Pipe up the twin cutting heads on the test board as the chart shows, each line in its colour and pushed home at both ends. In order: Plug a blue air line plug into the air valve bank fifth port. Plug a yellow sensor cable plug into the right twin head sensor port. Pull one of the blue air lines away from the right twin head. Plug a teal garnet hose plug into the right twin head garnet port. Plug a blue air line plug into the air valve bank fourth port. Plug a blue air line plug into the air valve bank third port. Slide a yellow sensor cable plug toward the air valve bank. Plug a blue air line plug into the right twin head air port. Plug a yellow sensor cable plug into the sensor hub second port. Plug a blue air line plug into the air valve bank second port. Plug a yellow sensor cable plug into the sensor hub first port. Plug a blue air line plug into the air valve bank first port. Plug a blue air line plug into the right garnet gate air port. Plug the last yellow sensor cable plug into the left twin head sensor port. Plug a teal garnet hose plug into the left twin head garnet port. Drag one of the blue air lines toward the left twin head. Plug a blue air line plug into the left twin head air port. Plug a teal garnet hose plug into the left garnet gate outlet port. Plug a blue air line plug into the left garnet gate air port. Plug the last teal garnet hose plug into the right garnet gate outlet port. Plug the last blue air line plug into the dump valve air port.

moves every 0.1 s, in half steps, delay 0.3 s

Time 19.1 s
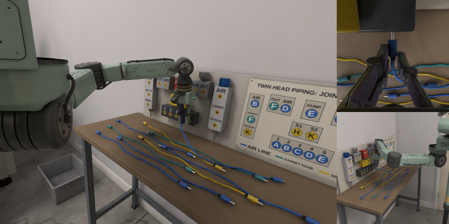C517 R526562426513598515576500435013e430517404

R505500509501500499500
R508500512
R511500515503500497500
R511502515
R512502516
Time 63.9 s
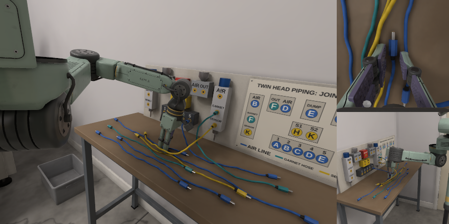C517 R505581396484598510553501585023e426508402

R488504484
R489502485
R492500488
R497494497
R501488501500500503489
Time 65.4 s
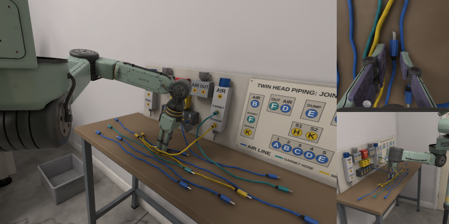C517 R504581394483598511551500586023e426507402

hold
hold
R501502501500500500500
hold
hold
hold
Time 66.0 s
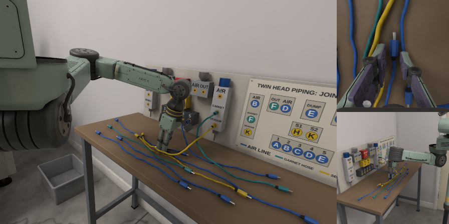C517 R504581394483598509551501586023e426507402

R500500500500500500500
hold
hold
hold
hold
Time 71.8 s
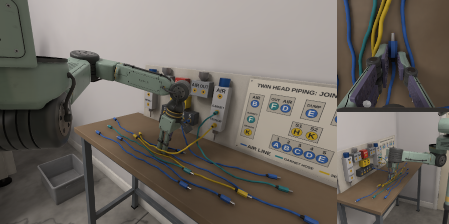C517 R504582394483598511554500584014e426509402

R501482501
R500460503500506500500
R498438507500520500500
R496430517500536500500
R494432527500554500500
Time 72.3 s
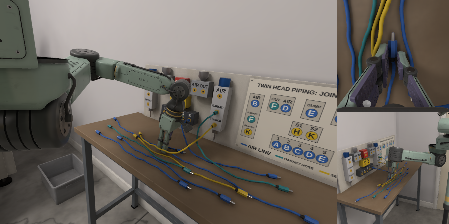C517 R504581395483598511554500584013e426507402

R493440534500564500500e468482486
R493446536500568500500
R494452538501568501500
R495456537501568501500
R500460538501570501500
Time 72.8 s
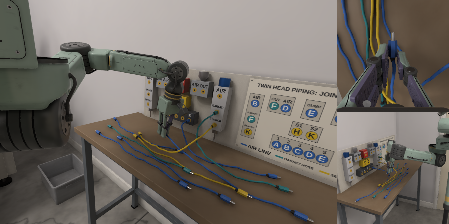C517 R503564400489598517583500556013e418501398

R502462541500570500500e476510495
R509470546500568500500e485512498
R517476549500566500500e494516503
R527488551500568500500e507526510
R536502551503568500500e515530513
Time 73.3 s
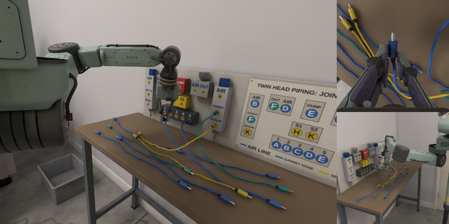C517 R502554409499598520600500504013e413503397

R537524547503560500500e519534515
R534546537501548499500e515540513
R526554528501532499500
R515548516
R507532507
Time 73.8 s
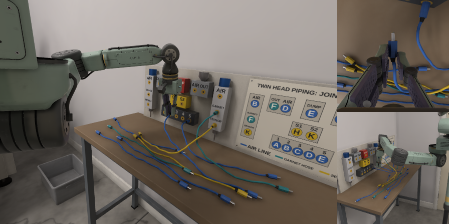C517 R509552422510598517586500449013e415510399

R501514501
R500504500500500500500
hold
hold
R508500509
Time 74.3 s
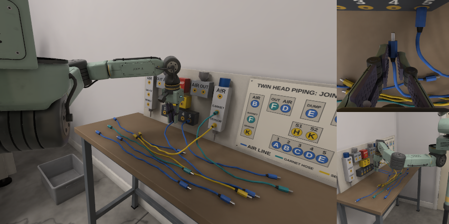C517 R513562426513598517578500437013e417516401

R516500521
R521500527
R523500528
R519500524501500499500
R513500518e513494502
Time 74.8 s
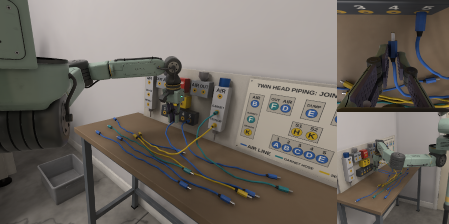C517 R515562429513598516578500437013e420517402

R508500512
R507498507
R504500507
R503500506
hold
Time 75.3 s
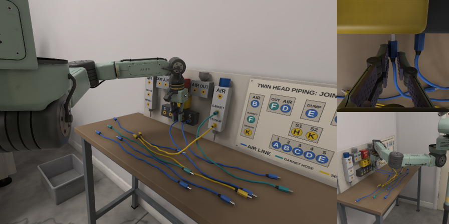C517 R519562433513598516578500437013e424516403

hold
R505500509
R508500512
R511502515503500497500
R511502515
R512502516
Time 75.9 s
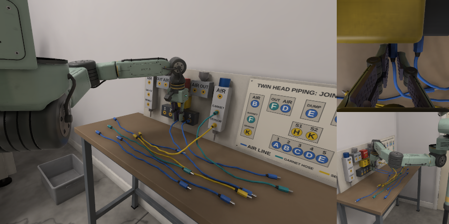C517 R519562434513598516578500437013e424516403

R512502516
R508502512
R508502512506500497500
hold
hold
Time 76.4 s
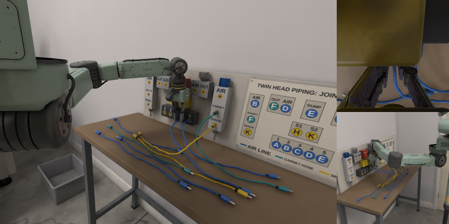C517 R520562435513598516578500437013e426517403

hold
R503500506503500497500
R499500499501500499500
R497500497
hold
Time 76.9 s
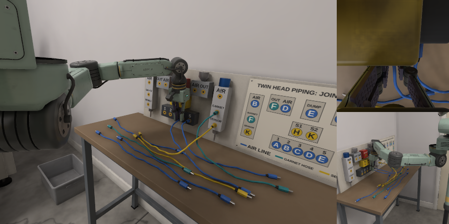C517 R520562435513598516578500437013e426516403

hold
hold
hold
hold
hold
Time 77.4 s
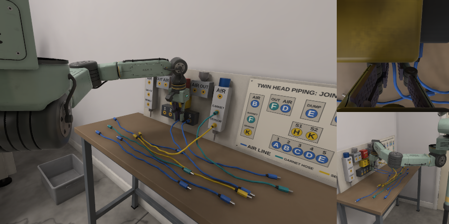C517 R520562435514598517578500437013e425517403

R497498497499498501510
hold
hold
hold
R497494497
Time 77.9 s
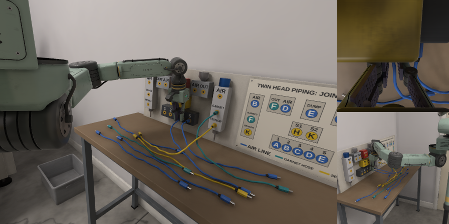C517 R520562435513598517578500437014e425517403

R493484493
R484470479
R469462463e465478488
R445466466e443480482
R414480489500498500500e420494475
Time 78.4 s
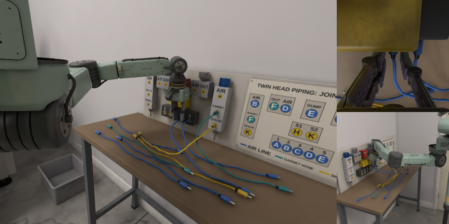C517 R519561434513598517578500438024e425516403

R396498516497488500500e414504470
R393506537497476500500
R396508549499464501500
R401508552499456501500e445502472
R408508551499452501500e455494474
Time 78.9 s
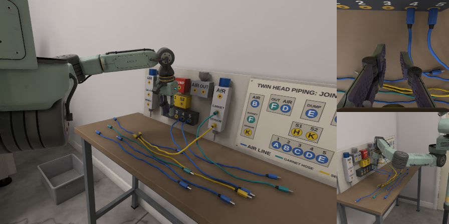C517 R500555431513598518581500442024e405514396

R411508551499448501500
R414508551500448500500
R413508550500446500500
R416508550501448501500e477494483
R416508550500448503500e481492485
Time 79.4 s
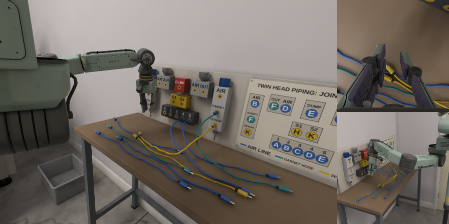C517 R479556443506598520597499474024e395514391

R413510552499446501500e488492490
R414512551500448500500
R410514552500452500500
R408516554500456500500
R414524551501466501500e493506495
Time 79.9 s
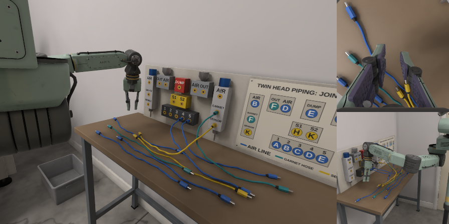C517 R454559457495598519597500526024e389514387

R426534546501478501500
R448538531501488501500
R474538516
R494528503
R500512500
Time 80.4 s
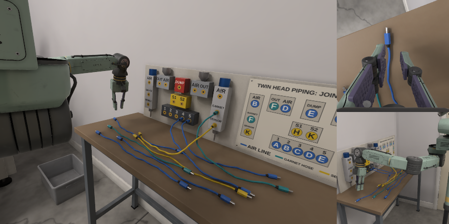C517 R434564469490598517585500553024e388516386

hold
hold
R504516496500498500500
R508534490500496500500
R508546488500496500500
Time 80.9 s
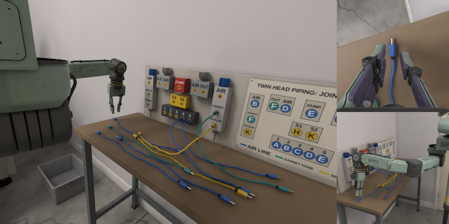C517 R431570471489598517584500555024e387519386

R506546489500496500500e492514494
R503540492e496514498
R502530496e497512500
R500520500
R500512500
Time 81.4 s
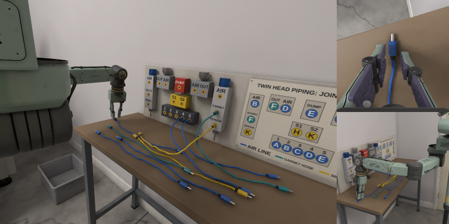C517 R432579468489598516582500557024e386523386

R500506500
hold
hold
R500504500500500500476
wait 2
R503504500
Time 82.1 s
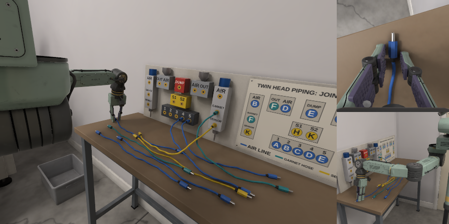C517 R432582468489598516582500557024e385525386

hold
hold
hold
hold
R503498500
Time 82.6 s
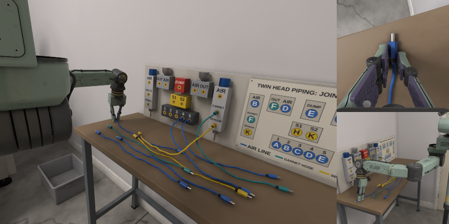C517 R432582468488598516582500557014e385525386

R503486500
R503466503500498500500
R505446506500496500500
R518432516500492500500e526462517
R531426531500486500500e547456528
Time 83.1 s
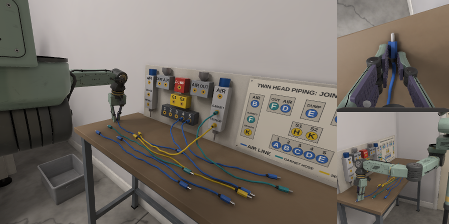C517 R432581468488598516582500557013e386524386

R541422539500482500500e563456537
R543420539500482500500e569462537
R538418533501486501500e565460530
R533412524501490501500e559454520
R526412517501494501500e550452511
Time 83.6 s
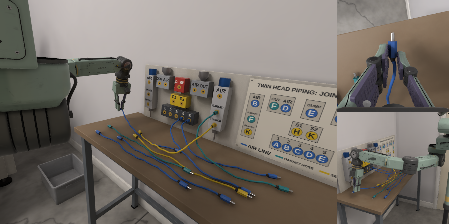C517 R438565474487598515576500565013e394516391

R519418509
R513436505
R508456503
R504476502
R503488500
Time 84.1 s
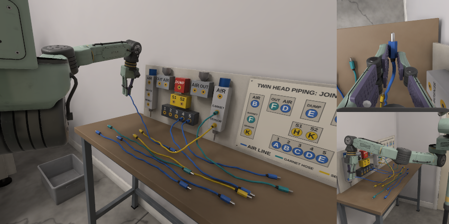C517 R446541480486598514571500571013e410504396

hold
hold
hold
hold
R506508492
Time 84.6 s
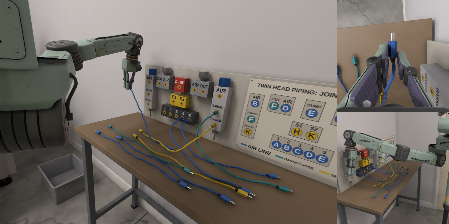C517 R447537480485598514571500571013e412502396

R514516482
R523528466
R532536452499498499500e469510490
R544544438
R550548430499504499500
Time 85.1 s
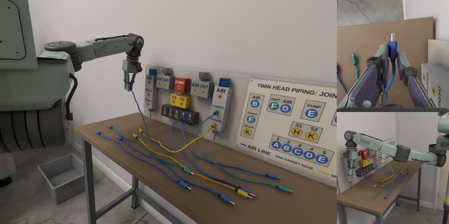C517 R449539477485598515571500570013e409504396

R553544427499520499500
R556538430499538499500e473518492
R554526437497550500500e479512492
R551518443497556500500e483512494
R549512447499560499500e489512497
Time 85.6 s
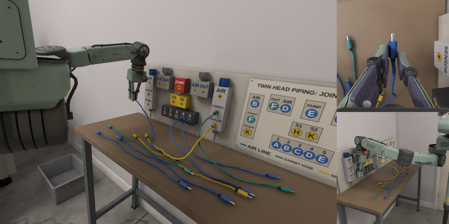C517 R461550461487598516577499564013e401508393

R549508450500562500500
R549504453500560500500
R552504453499562499500
R550502454499560499500e504510504
R552500456500560500500e508508506
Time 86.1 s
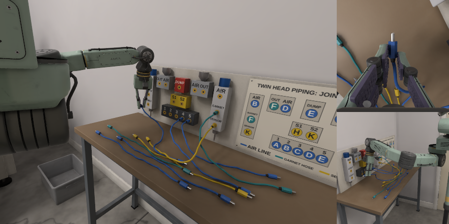C517 R474554447496598521598500519013e398511392

R557500456500560500500e514508509
R561502458500560500500e521514514
R570500461500556500500e534512520
R577504468500552500500e541506522
R570522485500536500500e546514523
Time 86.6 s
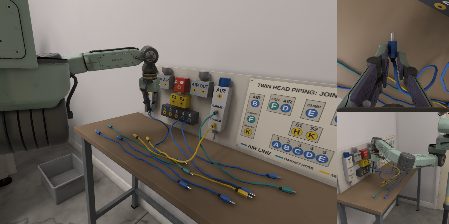C517 R486554436506598520596500471013e399514393

R554540503499518499500e539518519
R535542512499506499500e526524514
R518530514e515516508
R507516507
hold
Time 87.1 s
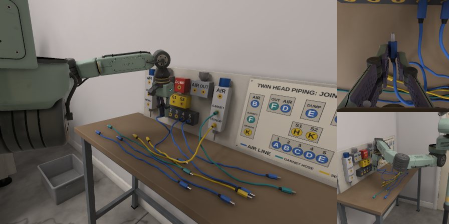C517 R503558431513598516578500438013e409517399

hold
hold
hold
R509500510501500499500
R517500522503502497500
